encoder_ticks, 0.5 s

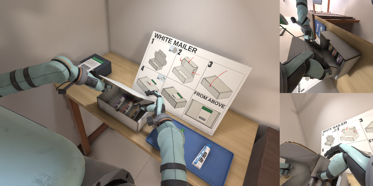R joints 6 14 -18 99 80 -24 11, 480 -60 899, 26 91 -32, 94 -17 29, 46, tips 11 9 104, 18 68 105, 4 69 105. L joints 24 39 -35 114 52 -56 -40, 480 116 885, 72 6 -69, -1 100 7, 0, tips 11 -33 103, 16 -43 104, 2 -45 104. Torso joints 290. Base. Camera 38 -202 1384, 67 24 -70, 40 -91 7
2120,2212,1847,3174,2958,1777,2176,46,11,9,104,18,68,105,4,69,105,2317,2493,1644,3341,2636,1407,1589,0,11,-33,103,16,-43,104,2,-45,104,290,0,0,2048

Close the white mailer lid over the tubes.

2153,2207,1860,3106,3081,1714,2438,46,14,10,105,18,68,105,4,68,105,2318,2492,1645,3342,2635,1405,1591,0,15,-58,90,17,-28,97,4,-38,100,290,0,0,2048
